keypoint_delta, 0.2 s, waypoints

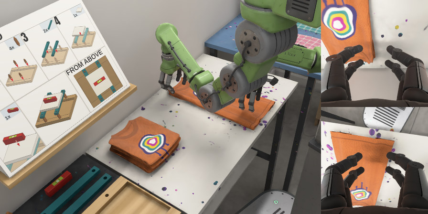R 274 846 1030, 4 100 5, -48 6 -87, 51, tips 19 -33 147, 18 34 147, -18 34 147, -18 -33 147. L -8 850 1182, 8 99 10, -72 12 -68, 50, tips 19 33 147, 18 -33 147, -18 -34 147, -18 33 147. Base. Camera 1735, -5 63 77, 100 8 0

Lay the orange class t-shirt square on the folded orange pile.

R506488530485505488501497490t500500500i500500500m500500500r500500500 L510488491488498496497505486t500500500i500500500m500500500r500500500 B500500500
